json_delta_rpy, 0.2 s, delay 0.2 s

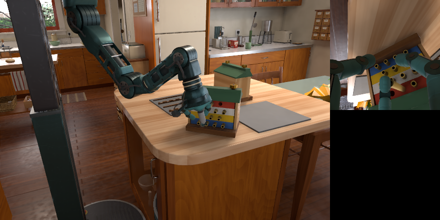R 406 -382 1032, 38 37 -85, 16 88 45, 36, tips 0 -25 152, 23 13 153, -23 13 153. Base. Camera 2 -1070 1377, 34 87 -37, 93 -38 -3

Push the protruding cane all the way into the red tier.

{"arm": {"position": {"x": 12.6, "y": 8.9, "z": 1.5}}}
